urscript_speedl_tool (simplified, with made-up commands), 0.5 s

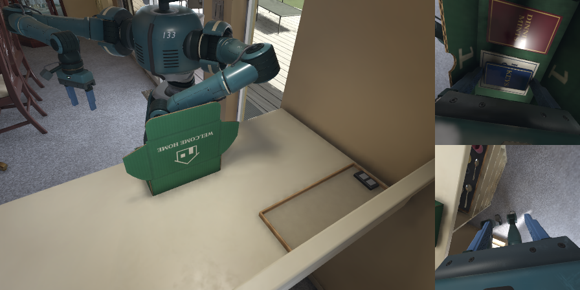R -457 504 769, -1 100 -9, -93 3 36, 70. L -146 619 595, 1 100 0, 47 0 -88, 103. Base. Camera 646, 2 66 75, 100 -3 0

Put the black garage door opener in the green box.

right: speedl(in_tool([0.000, 0.000, 0.000, 0.00, 0.00, 0.00]), a=5)
right: rq_move(93)
left: speedl(in_tool([0.024, -0.022, -0.239, 0.00, 0.00, 0.00]), a=5)
left: rq_move(17)
set_base([0.000, 0.000, 0.000])
